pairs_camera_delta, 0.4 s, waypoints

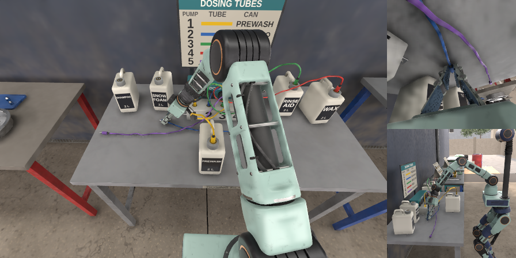R -138 -47 899, -52 39 76, -36 71 -61, 14. Base. Camera 1450, 0 -66 -75

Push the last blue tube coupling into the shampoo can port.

position x=-1 y=-67 z=-84 rotation rx=-1.9 ry=-5.0 rz=-26.3 grip=-14
